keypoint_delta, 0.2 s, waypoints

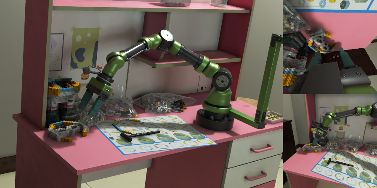R -134 635 1701, -40 88 -27, 62 4 -78, 62. Camera 744, 4 31 95, 99 -12 0

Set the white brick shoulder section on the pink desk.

R500500499510508512490493488
